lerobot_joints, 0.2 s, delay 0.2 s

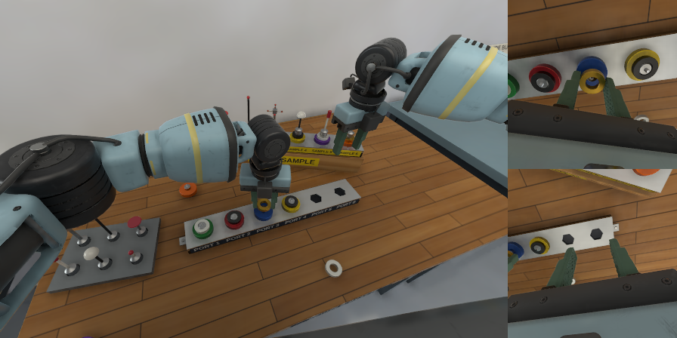R joints 119 47 -93 86 -85 93 -154, 552 -312 178, 0 -1 -100, 21 -98 1, 51. L joints 108 -2 -96 74 89 -83 65, 478 -82 74, -1 -1 -100, -21 -98 1, 35. Torso joints 452. Base. Head -8 45. Camera 167 -11 519, 70 -10 -71, -14 -99 0
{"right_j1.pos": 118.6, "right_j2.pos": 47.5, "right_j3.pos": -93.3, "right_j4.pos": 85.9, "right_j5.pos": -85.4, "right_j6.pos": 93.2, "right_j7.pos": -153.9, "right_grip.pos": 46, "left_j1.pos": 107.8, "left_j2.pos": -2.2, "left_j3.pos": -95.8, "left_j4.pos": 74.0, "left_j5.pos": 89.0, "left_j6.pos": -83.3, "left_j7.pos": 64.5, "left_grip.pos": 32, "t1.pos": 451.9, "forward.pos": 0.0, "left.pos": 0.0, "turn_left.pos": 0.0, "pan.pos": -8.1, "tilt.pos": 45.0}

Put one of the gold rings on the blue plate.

{"right_j1.pos": 118.6, "right_j2.pos": 47.5, "right_j3.pos": -93.3, "right_j4.pos": 85.9, "right_j5.pos": -85.4, "right_j6.pos": 93.2, "right_j7.pos": -153.9, "right_grip.pos": 46, "left_j1.pos": 106.0, "left_j2.pos": -2.4, "left_j3.pos": -96.7, "left_j4.pos": 73.3, "left_j5.pos": 87.4, "left_j6.pos": -81.9, "left_j7.pos": 64.7, "left_grip.pos": 47, "t1.pos": 452.0, "forward.pos": 0.0, "left.pos": 0.0, "turn_left.pos": 0.0, "pan.pos": -8.1, "tilt.pos": 45.0}
